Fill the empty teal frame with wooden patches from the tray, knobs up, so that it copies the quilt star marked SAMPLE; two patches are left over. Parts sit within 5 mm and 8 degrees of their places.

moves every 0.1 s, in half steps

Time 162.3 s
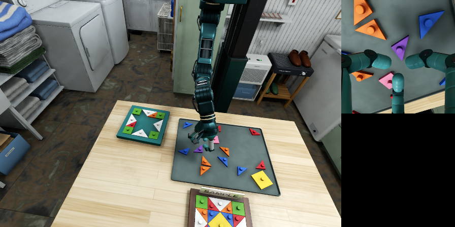C547 R544664359500600500462500593024t500480637i518510636m482510637e545622439

R613502498500488500500
R614506502500488500500
R607516507500488500500
R597528508500490500500
R567536507500494500500
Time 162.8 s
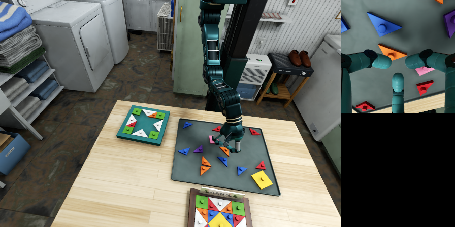C547 R571669360499600500453499588024t500480637i518510636m482510637e559625439

R536536506499496498500
R511524502
R503510501
hold
hold
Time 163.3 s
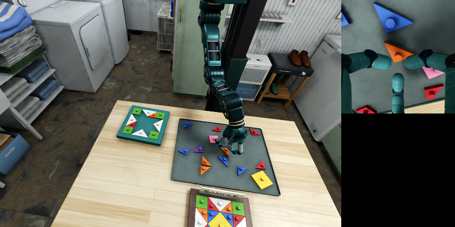C547 R574673360500600500452500588024t500480637i518510636m482510637e562627441

R500512500
R500524500
R498530501
R498528501
R500522500
